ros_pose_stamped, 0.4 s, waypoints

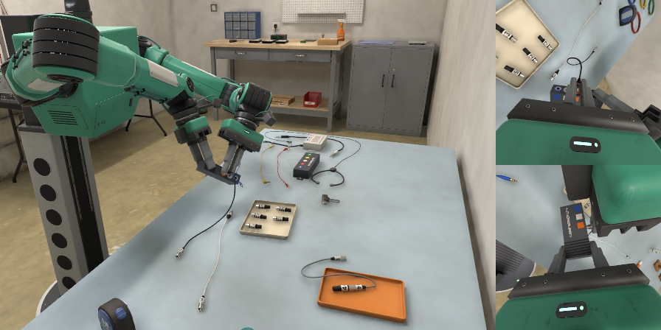R 498 -172 944, 39 -15 -91, 70 -59 40, 46. L 562 -173 937, -19 -61 -77, -69 -47 55, 9. Camera 870 -1070 1349, -25 89 -39, 96 27 -2
right_pose: {position: {x: 0.4984, y: -0.1718, z: 0.9441}, orientation: {x: 0.880, y: 0.425, z: 0.145, w: 0.157}}
right_gripper: {position: 0.0458}
left_pose: {position: {x: 0.5615, y: -0.1734, z: 0.9374}, orientation: {x: 0.857, y: -0.388, z: 0.039, w: 0.337}}
left_gripper: {position: 0.0088}

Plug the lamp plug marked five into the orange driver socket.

right_pose: {position: {x: 0.5036, y: -0.1747, z: 0.9468}, orientation: {x: 0.882, y: 0.412, z: 0.154, w: 0.170}}
right_gripper: {position: 0.0356}
left_pose: {position: {x: 0.5554, y: -0.1686, z: 0.9320}, orientation: {x: 0.858, y: -0.390, z: 0.032, w: 0.334}}
left_gripper: {position: 0.0000}
